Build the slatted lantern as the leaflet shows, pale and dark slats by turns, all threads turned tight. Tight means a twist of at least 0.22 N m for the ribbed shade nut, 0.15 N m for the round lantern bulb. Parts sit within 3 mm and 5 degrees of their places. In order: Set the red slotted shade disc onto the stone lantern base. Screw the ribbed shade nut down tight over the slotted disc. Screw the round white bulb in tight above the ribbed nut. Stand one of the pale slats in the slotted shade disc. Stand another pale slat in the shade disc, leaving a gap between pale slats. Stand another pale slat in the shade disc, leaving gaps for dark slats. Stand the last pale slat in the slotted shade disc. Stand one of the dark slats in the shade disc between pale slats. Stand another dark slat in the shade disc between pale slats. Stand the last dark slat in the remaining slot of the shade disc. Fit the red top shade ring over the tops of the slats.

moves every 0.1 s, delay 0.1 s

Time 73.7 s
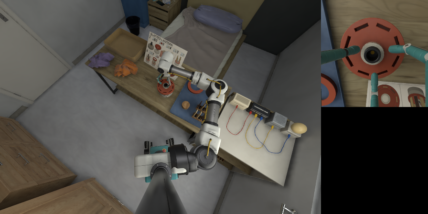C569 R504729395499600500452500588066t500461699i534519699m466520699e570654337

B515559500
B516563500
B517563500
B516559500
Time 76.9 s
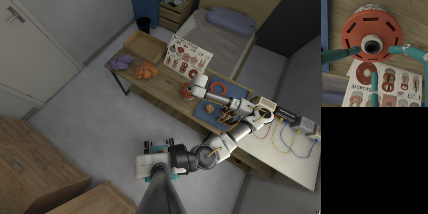C569 R564723383506591541422479559062t500463700i532519699m468519700e628655296

R569501482498488487500
R569501482497488487500
R568501483496488487500
R569501483495488487500
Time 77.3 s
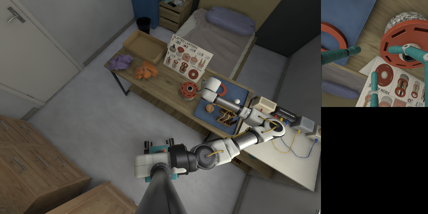C569 R591724377514590541411493545062t500463700i532519699m468519700e637656275

R569501483494488488500
R569500483493487489500
R570500484489487492500
R570500484486487494500
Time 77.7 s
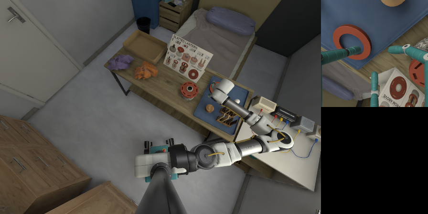C569 R611725372519591538406506533062t500463700i532519699m468519700e639655265

R570500486483487498500
R571500486481486501500
R571499486481485505500
R572499485481485507500
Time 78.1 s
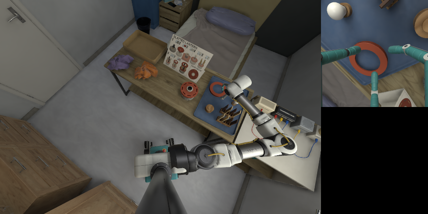C569 R638726366515597520402512514062t500463700i532519699m468519700e640654260

R571501485483485508500
R570504486485487509500
R562513486489490508500
R552521488493493506500
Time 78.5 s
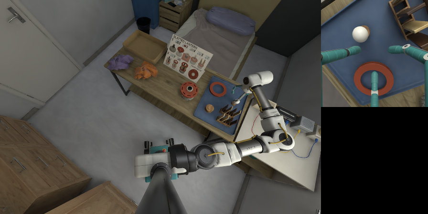C569 R661728361502600503400502497062t500463700i532519699m468519700e639654267

R533524491
R517521495499498500500
R504513497
Re498498506
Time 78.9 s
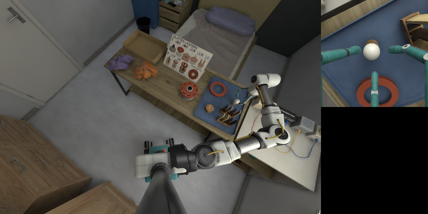C569 R669736359499600500400499493062t500463700i532519699m468519700e637656271

R499500498
hold
hold
hold
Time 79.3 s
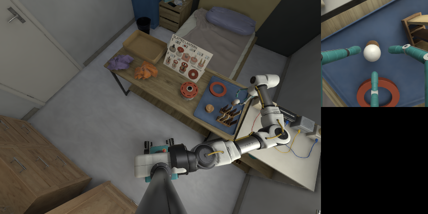C569 R669736359500600500400500493062t500463700i532519699m468519700e637655271

hold
hold
hold
R498498498
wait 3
R499505502t500501500i499499500m501499500
R499513505t500503500i498498500m502498500
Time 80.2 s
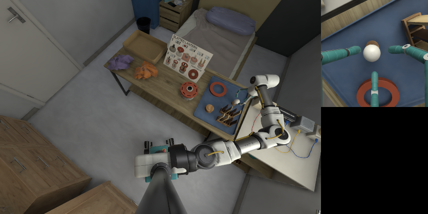C569 R669736358500600500400500493062t500463700i532519699m468519700e638655270

R499523507t500504499i496497499m505497499e496502518
R499529506t500510498i489493498m512493497
R500526503t500502500i498499500m502499500
R499520500t500498501i502502501m497502501
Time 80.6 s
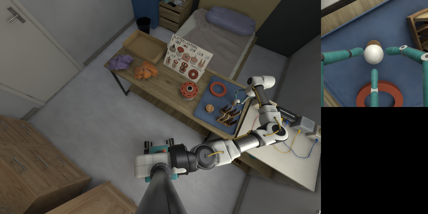C569 R669745361500600500400500493043t500471698i524514698m477513698e636656274

R499512498
hold
hold
Rt500503500i498498500m502499500
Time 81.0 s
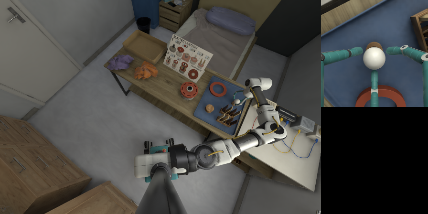C569 R669749361500600500400500493053t500467700i529517699m472516699e636657275

Rt500509500i493496500m507496500
Rt500501500i499499500m502499500
Rt500506498i492495498m508495498
Rt500514496i483490495m517490495
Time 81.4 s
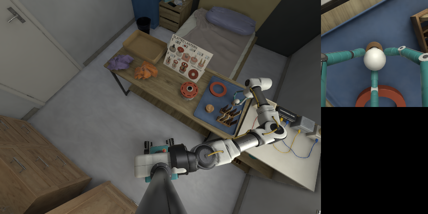C569 R669749361500600500400500493043t500472699i524514699m476514699e636657275

Rt500521494i475486491m525486491
hold
Rm523486492
Ri477486492
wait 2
R499492499
R499484499
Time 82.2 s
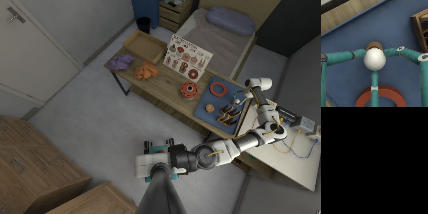C569 R669748361500600500400500493038t500475698i522513699m478513699e636656275

R498468499
R494455499501499498500
R481452501505495495500
R466458504508491491500
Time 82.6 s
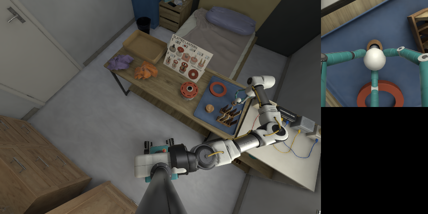C569 R668739361501600501400501493038t500475698i522513699m478513699e637655271

R455469506511488488500
R450479507512486487500
R449486508513486487500
R449489507512485487500
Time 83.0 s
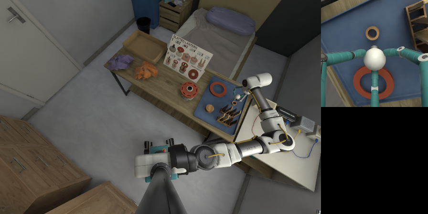C569 R656729364514598514403516480038t500475698i522513699m478513699e640654260

R449490507512485487500
R447490508512484488500t500517496i476487492
R442489510509483490500
R438487512505481493500
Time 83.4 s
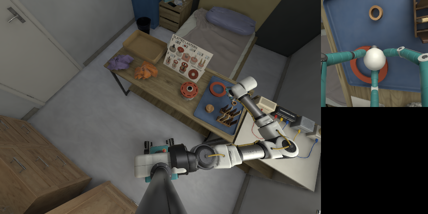C569 R640725368524592531412534468038t500475698i522513699m478513699e640654256

R434486514502480495500
R434486515499479496500
R434486515499479497500
R435485515498480498500
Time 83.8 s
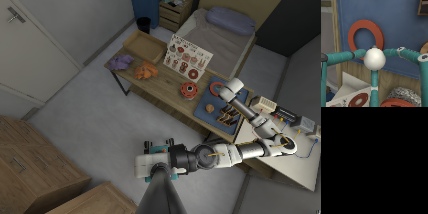C569 R619721374522590538424540450038t500475698i521513699m478513699e639655264

R436486515496480499500i477487492m524486491e492498537
R438485515492480500500e490493542
R443486515488482502500e485491547
R449486515485484503500
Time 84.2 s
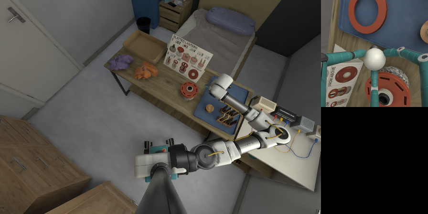C569 R600718378516591538436539434038t500475698i522513699m478513699e637655273

R452487514483485504500
R453488514482485504500
R453489514481485504500
R453492514482485504500
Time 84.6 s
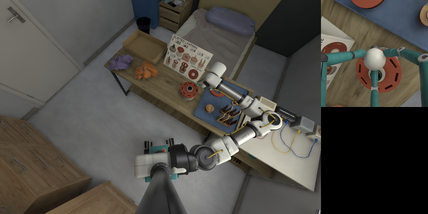C569 R581714383506598521450521416038t500475698i522513699m478513699e628650295

R452499514483487504500e464492551
R454507512486490503500e465495545
R466513509m525487491
R481516504496497500500
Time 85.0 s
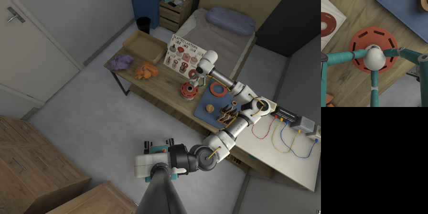C569 R567713386500600504462503408038t500475698i522513699m478513699e619648307

R493511500
hold
hold
hold
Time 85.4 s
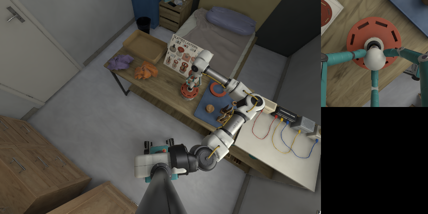C569 R563718386500600500464500407038t500475698i522513699m478513699e616648311

hold
R499500499
R499502499
R499505499
R499506499
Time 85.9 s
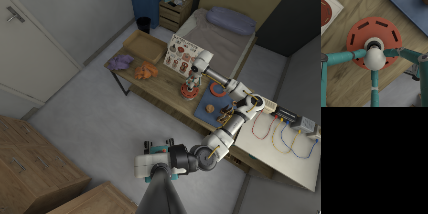C569 R563719386500600500464500407038t500475698i522513699m478513699e616649311

R499506499
R499506499
R499506499
R500506499
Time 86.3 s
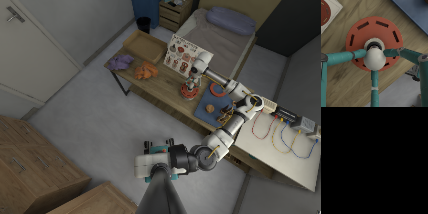C569 R563721386500600500464500407038t500475698i522513699m478513699e616650311

R500506499
R500506499
R500506499
R500504499
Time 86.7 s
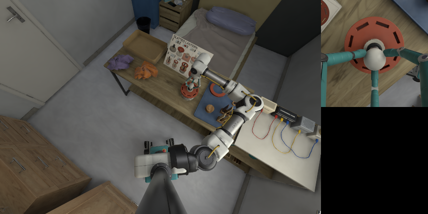C569 R563723387500600500464500407038t500475699i522513699m478513698e616651311

R499504498i476488492m523487492
R499498499
hold
hold
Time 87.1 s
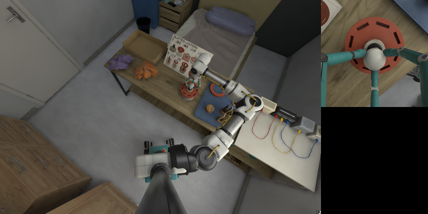C569 R563723387500600500464500407038t500475699i522513699m478513698e616651311

hold
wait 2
R498499498500522500500t500520494i472486490m528484490
R498499497500544500500t500524492i467483487m532482487
R499499497500562500500t500525492i466483486m533481486e501500499
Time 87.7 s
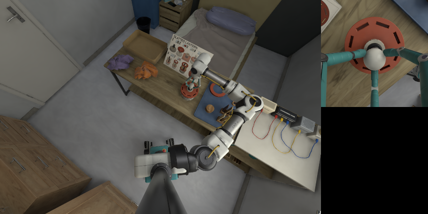C569 R563723387500600500454500411037t500475699i522512699m479513698e616651311

R499499497500568499500
R498499497500570499500
R498499497500570499500
R498499497500570500500e500500500
